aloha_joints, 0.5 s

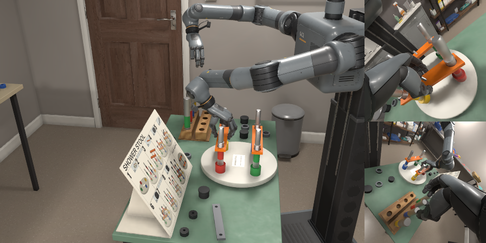R joints 21 86 -12 96 124 -89 -75, 481 -404 332, 0 0 -100, 0 100 0, 51, tips 16 13 123, 27 80 125, 6 81 125, -13 40 67. L joints 79 20 -88 75 114 -96 -132, 456 -3 149, -3 -1 -100, 94 -33 -2, 36, tips 16 -21 123, 26 -74 124, 6 -74 124, -14 -43 56. Torso joints 718. Base. Camera 800 1314 916, -12 -88 -46, -99 15 -3
[1.377, 0.351, -1.543, 1.312, 1.998, -1.672, -2.298, 0.38, 0.016, -0.021, 0.123, 0.026, -0.074, 0.124, 0.006, -0.074, 0.124, -0.014, -0.043, 0.056, 0.372, 1.507, -0.216, 1.669, 2.167, -1.547, -1.308, 0.53, 0.016, 0.013, 0.123, 0.027, 0.080, 0.125, 0.006, 0.081, 0.125, -0.013, 0.040, 0.067, 0.718, 0.000, 0.000, 0.000]

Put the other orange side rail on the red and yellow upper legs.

[1.377, 0.350, -1.542, 1.311, 1.996, -1.671, -2.297, 0.42, 0.016, -0.019, 0.124, 0.026, -0.076, 0.125, 0.006, -0.076, 0.124, -0.014, -0.043, 0.056, 0.372, 1.507, -0.216, 1.669, 2.167, -1.547, -1.308, 0.57, 0.016, 0.011, 0.123, 0.027, 0.082, 0.125, 0.006, 0.083, 0.125, -0.013, 0.040, 0.066, 0.718, 0.000, 0.000, 0.000]
